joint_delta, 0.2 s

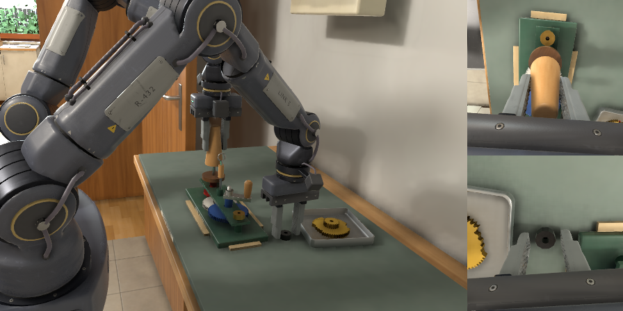R joints -16 47 -10 86 -16 52 -70, 531 -133 914, -1 0 -100, -100 0 1, 37. L joints -18 29 9 95 -24 67 -57, 450 82 1043, 0 0 -100, 100 -7 0, 34. Torso joints 543. Base. Camera 106 -772 1330, 40 86 -32, 91 -40 5

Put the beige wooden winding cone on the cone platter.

R502505500502499493501500 L501503499505498492502494
